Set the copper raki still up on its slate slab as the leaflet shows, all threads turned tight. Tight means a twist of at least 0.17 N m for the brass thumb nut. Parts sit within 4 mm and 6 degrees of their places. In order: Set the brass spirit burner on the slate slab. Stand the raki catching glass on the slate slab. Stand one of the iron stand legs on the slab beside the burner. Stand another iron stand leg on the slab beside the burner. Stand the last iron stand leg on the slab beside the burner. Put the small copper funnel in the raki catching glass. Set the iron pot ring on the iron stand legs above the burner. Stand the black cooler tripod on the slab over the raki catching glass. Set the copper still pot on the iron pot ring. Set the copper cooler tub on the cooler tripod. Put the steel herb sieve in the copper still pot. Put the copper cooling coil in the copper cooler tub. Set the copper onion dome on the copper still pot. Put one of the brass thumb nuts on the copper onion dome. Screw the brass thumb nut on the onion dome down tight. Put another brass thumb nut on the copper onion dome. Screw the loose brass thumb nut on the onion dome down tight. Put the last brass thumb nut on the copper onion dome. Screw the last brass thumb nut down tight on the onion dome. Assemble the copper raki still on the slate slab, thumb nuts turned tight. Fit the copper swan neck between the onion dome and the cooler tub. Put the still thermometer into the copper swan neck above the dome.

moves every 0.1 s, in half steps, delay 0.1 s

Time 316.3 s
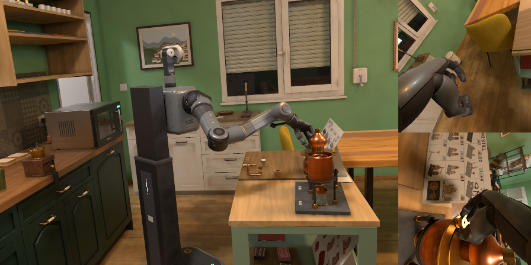C510 R622609692531588464572503569026t517526623i526569625m506568624r487540567e510583661 L489595906500600499418499442017t517477608i526431609m506456575r487460567e411603856

R497502492504442501500e504484492
hold
R501498502502496499500
hold
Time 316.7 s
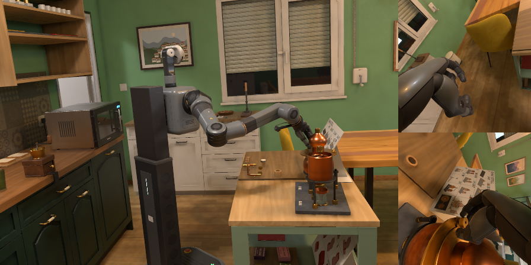C510 R622609691543589482537501593027t517526623i526569625m506568624r487540567e510578658 L489595906500600499418499442017t517477608i526431609m506456575r487460567e411603856

hold
R500500500500504500500t500502500i500498500m500498500
R501500502500508500500t500504500i500496500m500496500
R501500504500520500500i500496500m500496500
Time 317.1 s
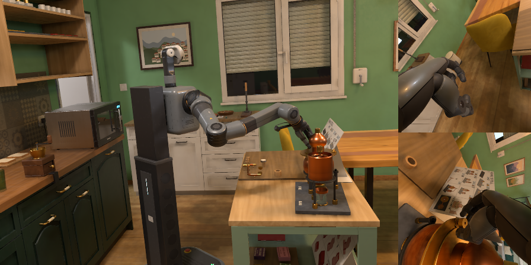C510 R622609692543589483537500593026t517526623i525569624m506568624r487540567e510579658 L489595906500600499418499442017t517477608i526431609m506456575r487460567e411603856

R500498506498536501500t500503500i500499500m500498500
R501496508497562499500t502518495i499492498m500492497r500500498
R504494511497586497500t504531488i499486495m500486493r500500497e515534522
R507496508496596495500t504530488i499486495m500485493
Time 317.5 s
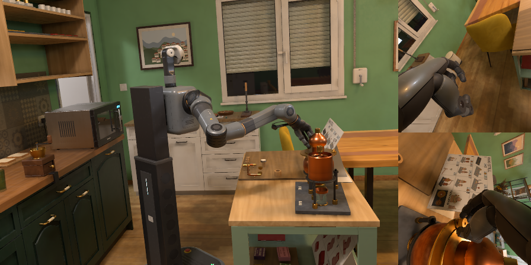C510 R622609692536588470561502579019t517530623i525565624m506565625r487540566e509580659 L489595906500600499418499442017t517477608i526431609m506456575r487460567e411603856

R510498505496598495500t503525490i499487496r500500497
R510494503495598498500t502522492i499490497m500486495r500500497
R509494501495598498500t502518494i499491498m500489496
R510498498495598498500t501513496i500494498m500491497r500500497
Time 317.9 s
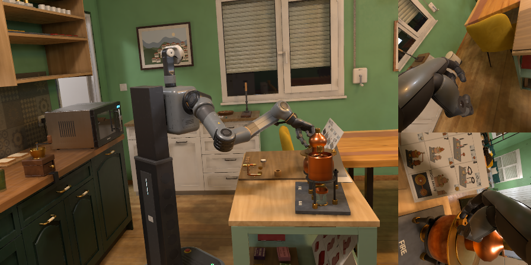C510 R623609693508587451598502520016t517532623i525563624m506565624r487540563e521588667 L489595907500600499418499442017t517477608i526431609m506456575r487460567e411603856

R509502497496592499500t500510497i500495499m500493497
R505502496496558501500t500507498i500497499m500494498r500500497
R499502498t500504499i500499500m500496499r500501497
R496502495498502501500t500503499m500497499r500501498 L499498496
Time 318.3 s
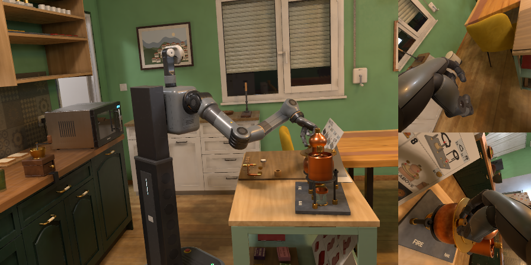C510 R624609693479585452593501462017t517531623i525564624m506565625r487540560e538589680 L489596907500600499418499442017t517477608i526431609m506456575r487460567e411603856

R497500497t500504499m500496498r500502499
Rt500506499i500497500m500495498
hold
R499502496500498500500t500502500i500499500m500499500r500499500
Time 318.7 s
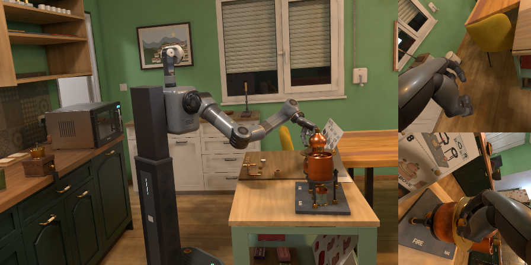C510 R624609693477584451591501459019t517530623i525564624m506565625r487542557e538589681 L489596906500600499418499442017t517477608i526431609m506456575r487460566e411603856

R498502494502492499500t500499500i500501500m500501501
R496502495503476501500t500499500i500502500m500502501
R494502496503458501500t500498500i500503500m500503500e460492459
R492498496502434499500t500498500i500503500
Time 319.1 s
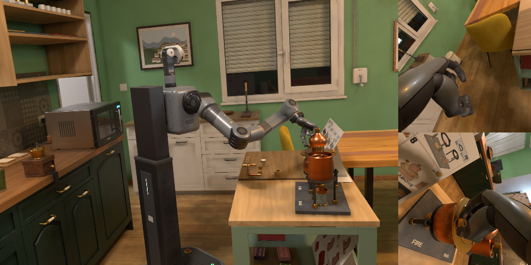C510 R624609693481585450594501465021t517528624i525565625m506566625r487541557e536589679 L489596907500600499418499442017t517477608i526431609m506456575r487460567e411603856

R490496497504412501500
R489498498504402501500m500501500 L498500501
R489498498506402500500r500500502
R490498497504402501500r500499505
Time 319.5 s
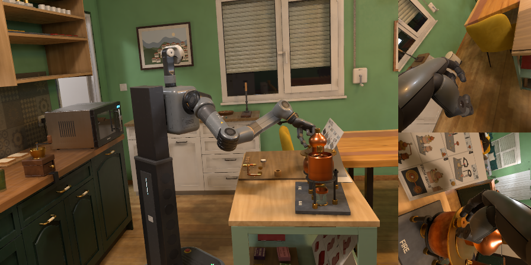C510 R623609692509586450597502522026t517526624i525568625m506568625r487541557e520587666 L489595906500600499418499442017t517477608i526431609m506456575r487460567e411603856

R494494500505402502500 L500500500
R494500496505404502500t500499500r500499505
R494504489505410502500r500500504e494460479
R497502492504440499500m500500499r500500504e504482492
